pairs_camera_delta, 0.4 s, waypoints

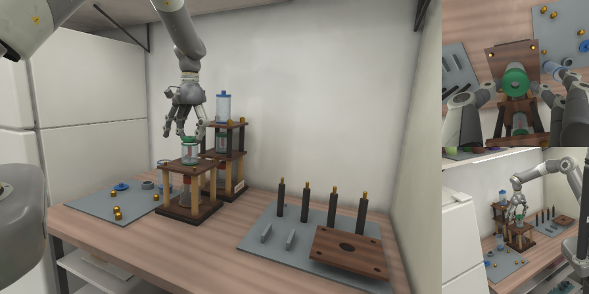R -105 -42 840, -3 98 21, -75 -16 64, 54, tips 0 -40 176, 30 95 176, 0 37 178, -30 97 176. Base. Camera 417, 2 -98 -21

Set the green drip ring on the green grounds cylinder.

position x=-1 y=+8 z=+2 rotation rx=-0.2 ry=+0.0 rz=+0.0 grip=-15 thumb thumb_x=+0 thumb_y=+12 thumb_z=-2 index index_x=+0 index_y=+0 index_z=+0 middle middle_x=+0 middle_y=-19 middle_z=-4 ring ring_x=+0 ring_y=-1 ring_z=+0 | base forward=+0 left=+0 turn_left=+0.0
